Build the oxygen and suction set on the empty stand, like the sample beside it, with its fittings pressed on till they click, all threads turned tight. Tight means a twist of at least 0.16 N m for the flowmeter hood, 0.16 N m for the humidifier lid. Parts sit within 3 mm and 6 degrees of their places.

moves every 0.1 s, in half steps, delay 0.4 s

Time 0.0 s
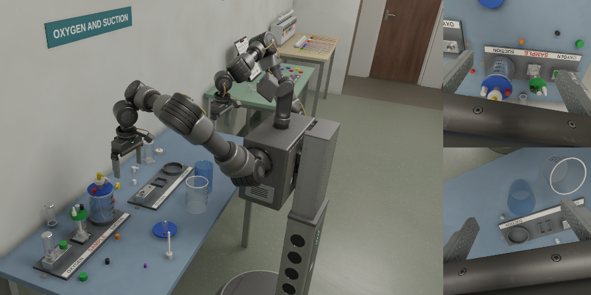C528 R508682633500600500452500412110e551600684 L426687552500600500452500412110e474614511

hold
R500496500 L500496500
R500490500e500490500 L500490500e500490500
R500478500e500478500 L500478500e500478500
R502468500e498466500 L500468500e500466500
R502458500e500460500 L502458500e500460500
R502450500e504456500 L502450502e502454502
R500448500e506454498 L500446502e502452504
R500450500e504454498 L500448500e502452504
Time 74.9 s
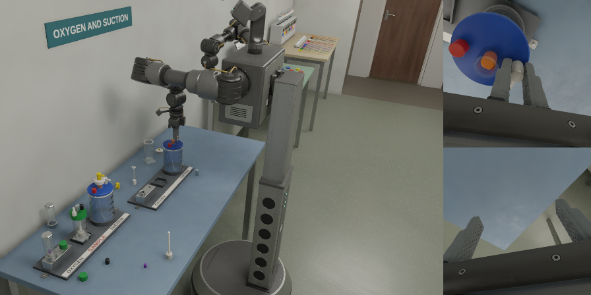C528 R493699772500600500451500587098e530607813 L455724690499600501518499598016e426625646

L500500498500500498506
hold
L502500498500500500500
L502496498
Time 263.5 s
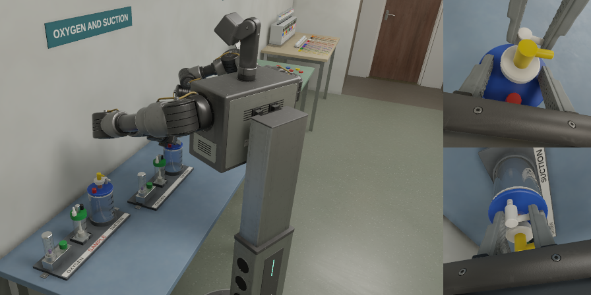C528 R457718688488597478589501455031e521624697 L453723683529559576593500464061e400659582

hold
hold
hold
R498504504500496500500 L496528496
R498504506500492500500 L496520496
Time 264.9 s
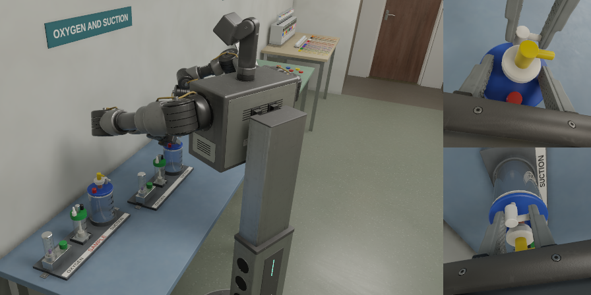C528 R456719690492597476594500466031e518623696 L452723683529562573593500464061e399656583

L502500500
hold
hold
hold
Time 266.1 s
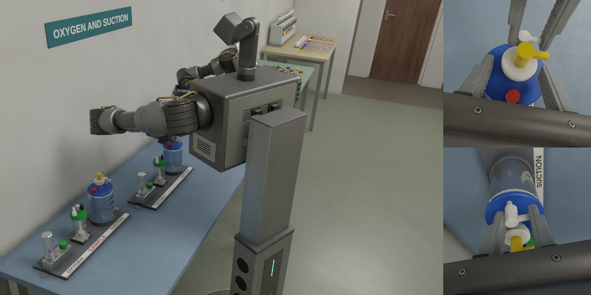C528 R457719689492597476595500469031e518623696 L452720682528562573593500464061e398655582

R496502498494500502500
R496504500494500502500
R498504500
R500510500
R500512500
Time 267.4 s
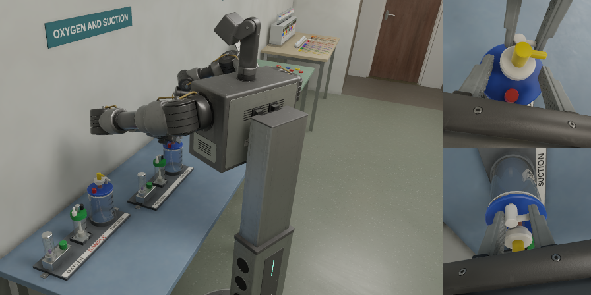C528 R456721689490596472595501469031e518626696 L453720681528562573593500464061e399655582

hold
hold
hold
R498528502
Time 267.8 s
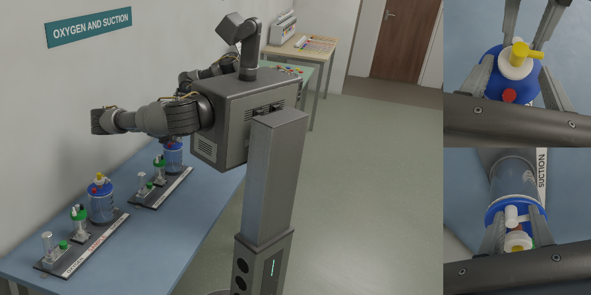C528 R457723689490595472595501470031e518628695 L453720681528562573593500464061e399655582

R500520500
R500512500
R500504500
R500500500
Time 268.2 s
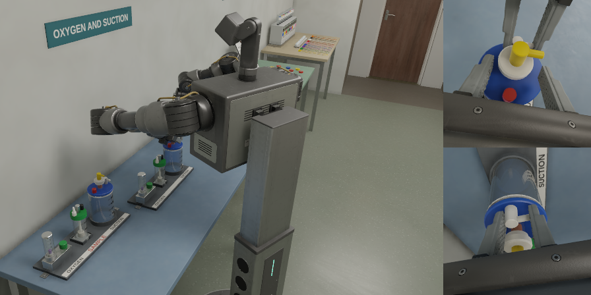C528 R457723689490595472595501470031e518628696 L453720681528562573593500464061e399655582

R500496498
R502496500502504498500
R502494500502506498500
R502496500500506500500
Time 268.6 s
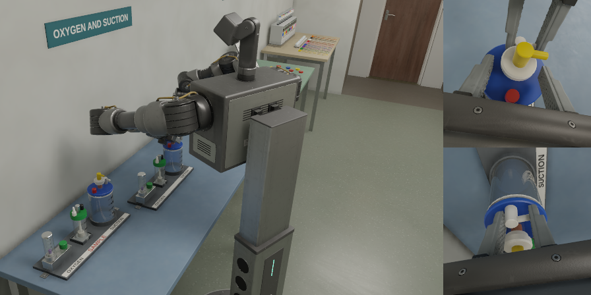C528 R457723689490596472595501470031e518627696 L452721682528562573593500464061e398655582

hold
hold
R500498500
hold
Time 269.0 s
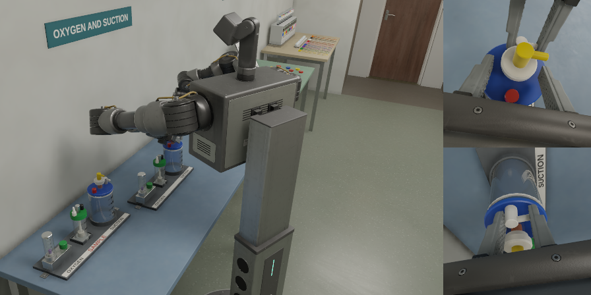C528 R457722689491596473594500467031e519627696 L452720682528562573593500464061e398655582

R500500500
R500504500
R500506500500500500512
hold
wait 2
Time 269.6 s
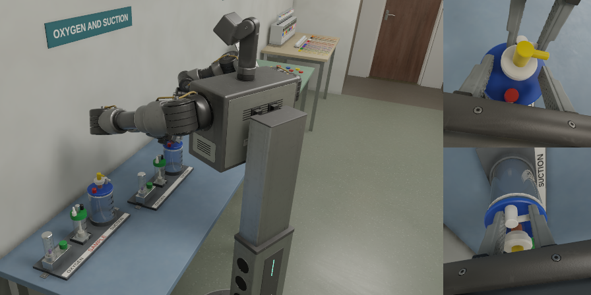C528 R457722689490596473594500466031e519627696 L452721682528562573593500464061e398655582

R502494500 L498496496
R502482502 L497488492
R502468506 L495478486
R503456508 L493472480
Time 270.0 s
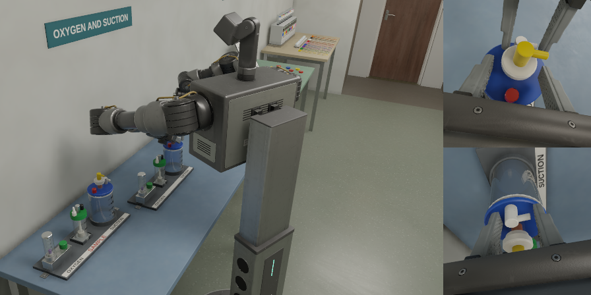C528 R457723689490596473594500466043e519627696 L452721682528562573593500464061e398655582

R506452506 L491466483
R510456501e514464505 L497464490
R534460500504500498512e529458512 L504450494498500500500
R564458502510500495500 L507432491496500500500
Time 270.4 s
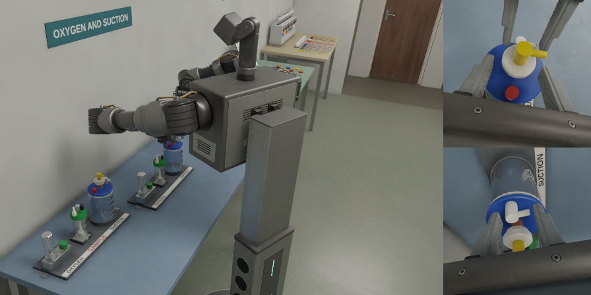C528 R457719690490596473594500466043e520625697 L452718680529562573593500464061e397654581

R596458504514500495531 L521426479490500503504
R622466502518500495500 L539444457482500507500e500424524
R626476500518500493510 L554470438477500510511e512430535
R614482500516500493500 L559488428473500512500e521434545
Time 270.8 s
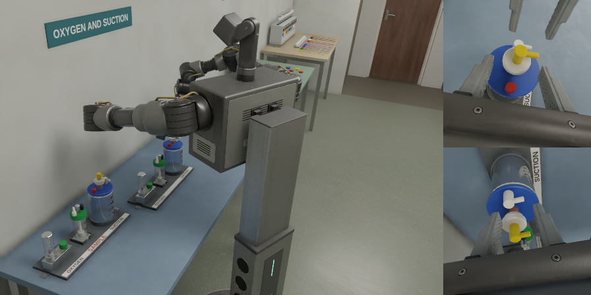C528 R460711690491596474594500466043e523618699 L451711677528562573593500464061e394649579

R586488500512498493500 L559498422471502512506e532438552
R556492500508498495500 L557500420471502512500e542434559
R532496500 L557502420469500512500
L557500424471500512500
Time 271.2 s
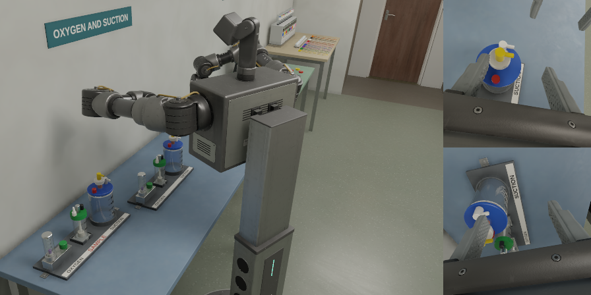C528 R482703691494599485594501466079e542608706 L457699670526570566593500464072e394635583

R504500500 L550500435475500510500
L535500452480500507500
L518500473488500505503
L507500487
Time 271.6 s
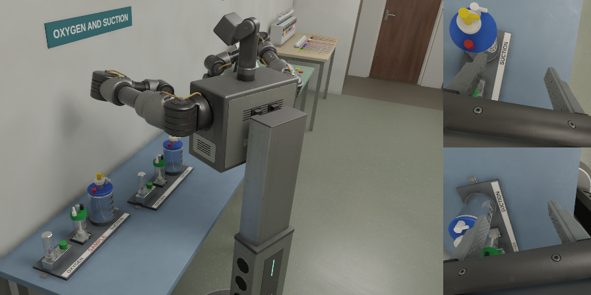C528 R495701691497600492594500467079e552605708 L469698654520584551593500464078e401622594

hold
hold
hold
hold
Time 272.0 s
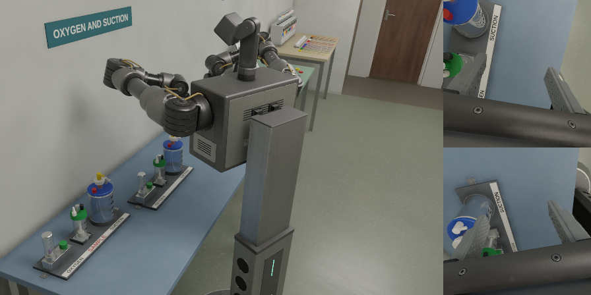C528 R496701691497600491594500467079e552605708 L477698644515591540593500464078e410615602

hold
hold
hold
hold
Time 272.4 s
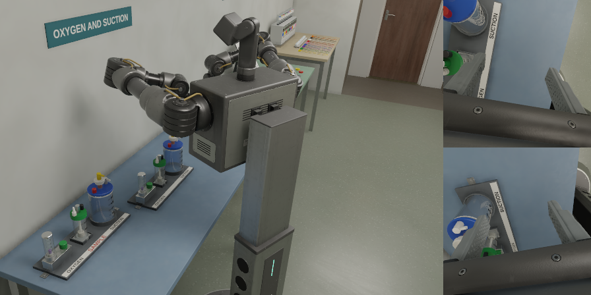C528 R496701691497600491594500467079e552605708 L477698644515591539593500464081e411614602

hold
hold
hold
hold
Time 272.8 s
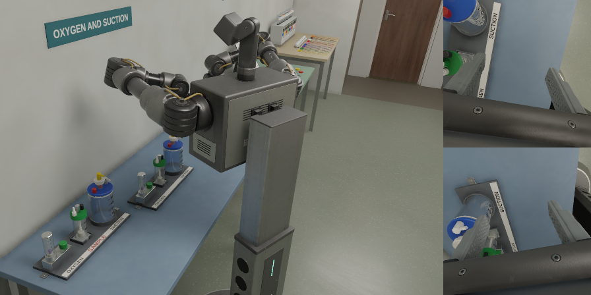C528 R496701691497600491594500467079e552605708 L477698644515591539593500464081e411614602

hold
hold
hold
hold
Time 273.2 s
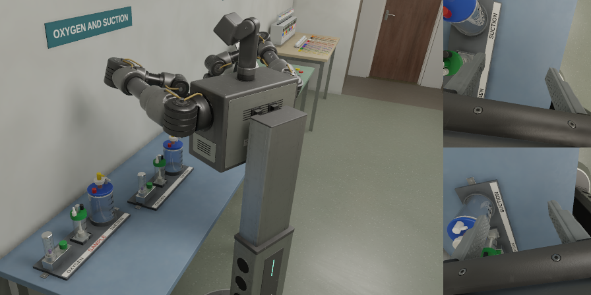C528 R496701691497600491594500467079e552605708 L477698644515591539593500464081e411614602

done
